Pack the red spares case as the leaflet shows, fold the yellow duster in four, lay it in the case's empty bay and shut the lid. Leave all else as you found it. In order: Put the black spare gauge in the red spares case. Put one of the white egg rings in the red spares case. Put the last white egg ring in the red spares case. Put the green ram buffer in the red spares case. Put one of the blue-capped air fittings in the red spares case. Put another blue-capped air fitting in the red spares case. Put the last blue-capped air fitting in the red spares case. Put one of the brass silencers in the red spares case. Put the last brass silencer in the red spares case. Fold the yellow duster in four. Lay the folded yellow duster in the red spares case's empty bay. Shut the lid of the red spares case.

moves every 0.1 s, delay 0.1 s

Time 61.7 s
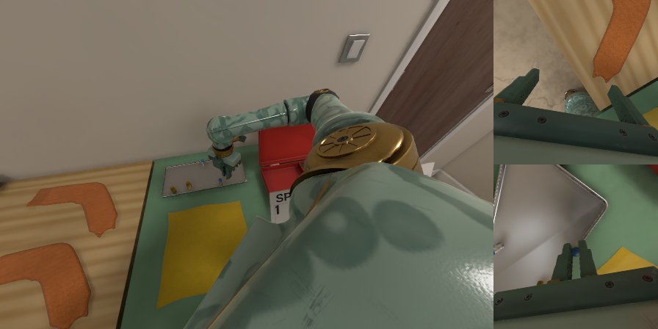C548 R481625351500600500584500446012e552556354 L384604228479597514554500584110e399558149 E443548

R538479500500503500500
R549492499500504499500
R555499497500504499500
R556500495500504500500
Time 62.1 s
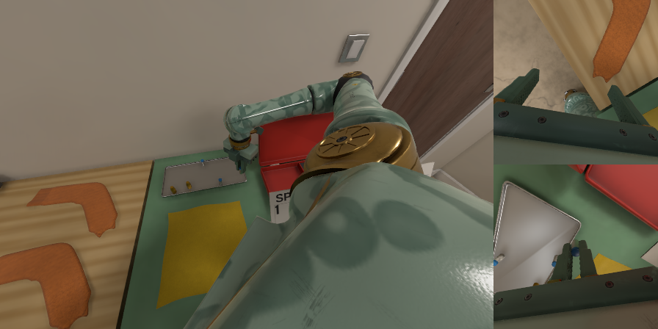C548 R497618351500600500581500442012e565545352 L384604228479597514554500584110e399558149 E443548

R556499492499505500500
R554499491499505500500
R554499489499504499500e528462472
R554499489500504499500e526465469
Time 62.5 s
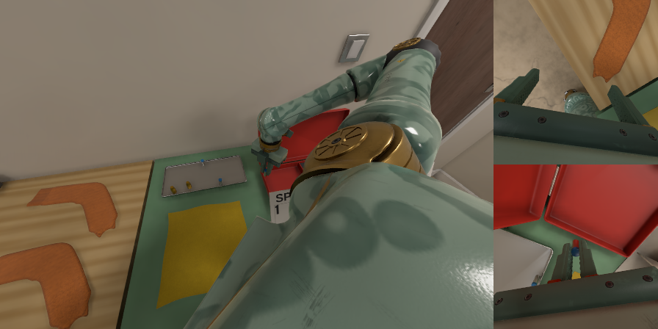C548 R521618348499600500577501437012e581527342 L384604228479597514554500584110e399558149 E443548

R554499489500505500500e523468466
R553500489499505500500e520470466
R553500489499504500500e517473466
R553499489500504500500e515476465
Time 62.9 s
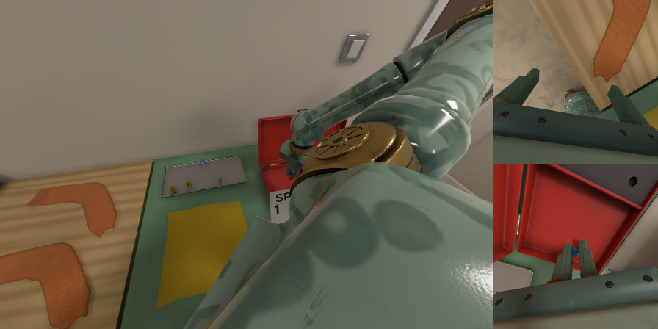C548 R544618344499600500573500432012e591513328 L384604228479597514554500584110e399558149 E443548

R554499489500505500500e513479465
R552501489500505499500e510484468
R545507491500504499500e507493478
R535513493e506501489
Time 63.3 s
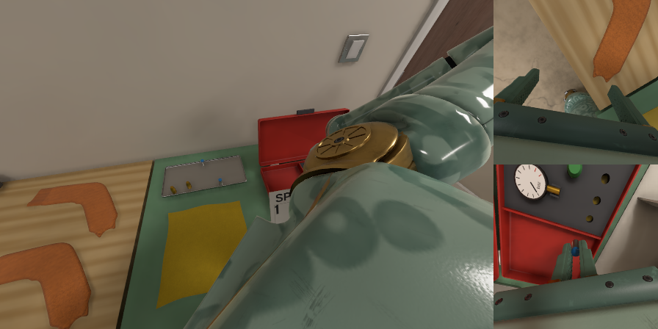C548 R566619339500600500569500427012e597504314 L384604228479597514554500584110e399558149 E443548

R520519496500501500500e505510502
R507521499e503515509
R501514500e501512508
Re500504503
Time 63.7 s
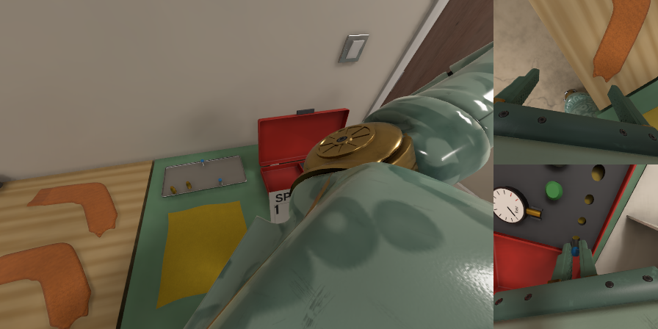C548 R573627338499600500568501426012e599508313 L384604228479597514554500584110e399558149 E443548

hold
hold
hold
R501502500
